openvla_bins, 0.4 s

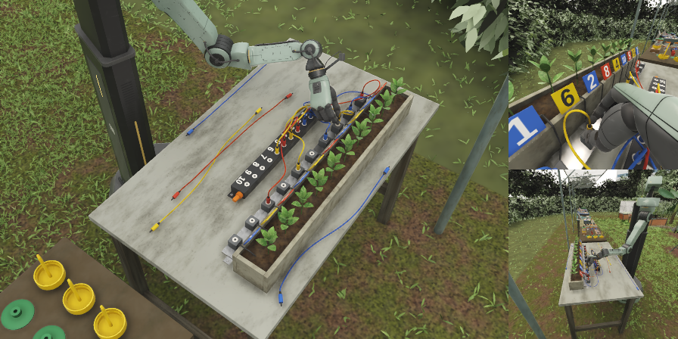R 305 -192 1957, 51 64 57, -29 76 -59, 6, tips 19 38 148, 21 74 150, 8 53 90, -14 48 83. Base. Camera 2270, 0 -63 -77

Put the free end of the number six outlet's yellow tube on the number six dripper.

129 124 123 126 122 133 13 128 128 128 128 128 128 128 128 128 128 128 125 128 128 128
